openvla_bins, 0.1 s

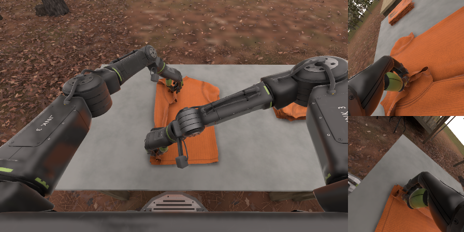R -60 139 562, 1 59 81, -100 -5 4, 0, tips 17 45 122, 21 59 126, 3 54 125, -13 50 121, -28 51 110. L -1 -124 742, 0 57 82, -99 14 -10, 0, tips 15 -51 120, 20 -60 126, 3 -58 124, -12 -53 122, -27 -55 109. Base. Head 0 55. Camera 572, 0 -57 -82

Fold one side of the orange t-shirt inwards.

128 128 128 128 128 128 0 128 128 128 128 128 128 128 128 128 128 128 128 128 128 128 129 128 128 128 129 128 0 128 128 128 128 128 128 128 128 128 128 128 128 128 128 128 128 128 128 128 128
